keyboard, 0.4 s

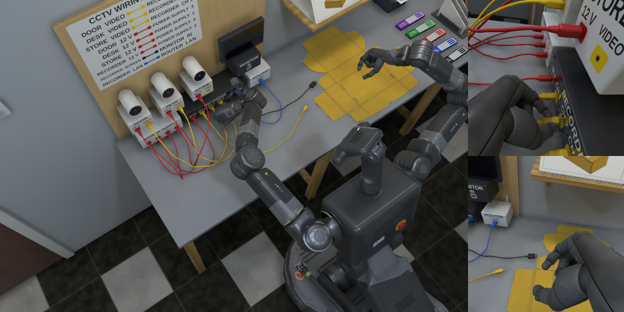R 443 1189 944, -44 88 -16, -35 0 94, 14, tips 15 26 125, 15 67 125, 6 43 74, -10 40 66, -21 39 60. L -124 1402 926, -43 71 56, 73 -9 68, 0, tips 14 -37 123, 16 -58 125, 7 -45 63, -10 -43 56, -22 -42 51. Base. Camera 2246, -3 89 45, 100 3 0

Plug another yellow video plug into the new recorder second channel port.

L> a2 w2 thumb 2 0 0
